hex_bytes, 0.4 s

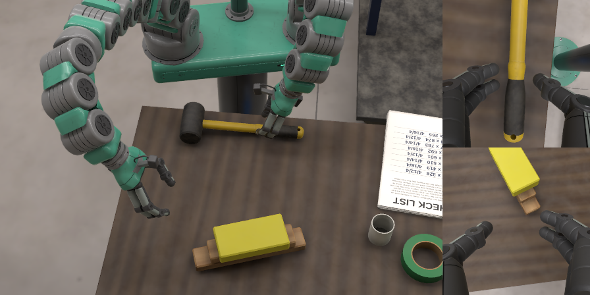R -169 1306 801, 56 82 -13, -22 0 -98, 60, tips 0 -39 145, 12 38 146, -12 38 146. L 61 1450 1106, -39 92 4, 10 0 100, 42, tips 0 30 145, 12 -29 147, -12 -29 147. Camera 1499, -3 82 58, 100 4 0

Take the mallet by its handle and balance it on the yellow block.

80080080080080080085C80080080080080080080080080078F80190B800800800C4680079E7FF800852800800853800
